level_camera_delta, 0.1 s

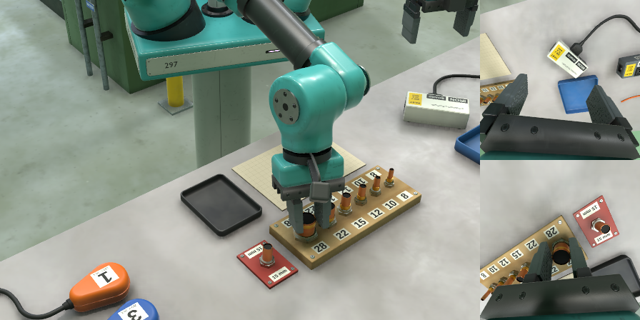R 104 669 699, 7 97 -25, -97 0 -26, 29. L 355 537 1055, 0 100 0, 97 0 26, 94. Camera 729, 0 62 78, 100 0 0

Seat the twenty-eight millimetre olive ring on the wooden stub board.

R500505500500500500472
